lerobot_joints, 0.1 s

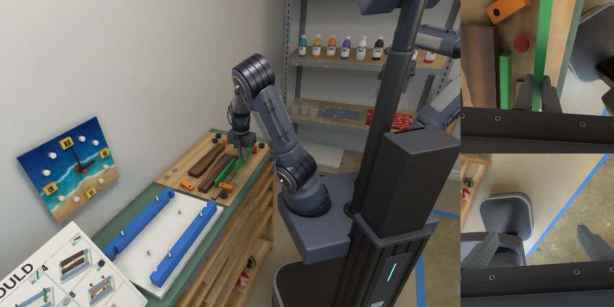R joints -19 -11 -16 100 -23 92 3, 313 -317 1135, 0 0 -100, 0 -100 0, 110. L joints 26 4 11 124 -27 50 -35, 323 318 936, 0 0 -100, -61 -79 0, 11. Torso joints 495. Base. Camera -591 507 1591, 82 -12 -56, -20 -98 -7
{"right_j1.pos": -19.1, "right_j2.pos": -10.7, "right_j3.pos": -15.8, "right_j4.pos": 100.1, "right_j5.pos": -22.9, "right_j6.pos": 91.5, "right_j7.pos": 3.2, "right_grip.pos": 100, "left_j1.pos": 25.7, "left_j2.pos": 4.1, "left_j3.pos": 11.2, "left_j4.pos": 123.7, "left_j5.pos": -26.7, "left_j6.pos": 50.0, "left_j7.pos": -35.2, "left_grip.pos": 10, "t1.pos": 495.0, "forward.pos": 0.0, "left.pos": 0.0, "turn_left.pos": 0.0}

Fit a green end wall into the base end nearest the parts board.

{"right_j1.pos": -19.1, "right_j2.pos": -10.8, "right_j3.pos": -15.8, "right_j4.pos": 100.1, "right_j5.pos": -22.9, "right_j6.pos": 91.5, "right_j7.pos": 3.2, "right_grip.pos": 100, "left_j1.pos": 27.3, "left_j2.pos": -1.0, "left_j3.pos": 9.5, "left_j4.pos": 122.5, "left_j5.pos": -23.9, "left_j6.pos": 54.9, "left_j7.pos": -34.3, "left_grip.pos": 0, "t1.pos": 495.0, "forward.pos": 0.0, "left.pos": 0.0, "turn_left.pos": 0.0}
